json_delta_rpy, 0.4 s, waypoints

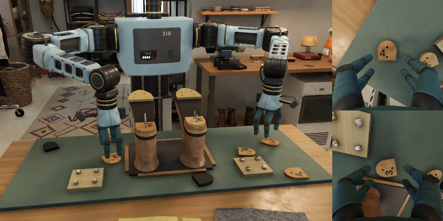R 478 -227 943, 0 0 -100, -99 -14 0, 68, tips 18 -42 131, 19 42 131, -19 41 131, -19 -42 131. L 479 313 944, 0 0 -100, 57 -82 0, 62, tips 18 39 131, 19 -39 131, -19 -39 131, -19 39 131. Base. Camera 1293 -238 1383, -90 21 -37, 23 97 0

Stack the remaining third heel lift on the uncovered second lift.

{"right": {"position": {"x": 0.4, "y": 1.1, "z": -30.9}, "grip": 0.59, "thumb": {"thumb_x": 0.0, "thumb_y": 1.0, "thumb_z": 0.0}, "index": {"index_x": 0.0, "index_y": -1.0, "index_z": 0.0}, "middle": {"middle_x": 0.0, "middle_y": -0.2, "middle_z": -0.2}, "ring": {"ring_x": 0.0, "ring_y": 1.0, "ring_z": 0.0}}, "left": {"position": {"x": 0.0, "y": 1.1, "z": -32.0}, "grip": 0.54, "thumb": {"thumb_x": 0.0, "thumb_y": -0.4, "thumb_z": 0.0}, "index": {"index_x": 0.0, "index_y": 0.4, "index_z": 0.0}, "middle": {"middle_x": 0.0, "middle_y": 0.3, "middle_z": 0.3}, "ring": {"ring_x": 0.0, "ring_y": -0.8, "ring_z": -0.3}}, "base": {"forward": 0.0, "left": -0.1, "turn_left": 0.0}}
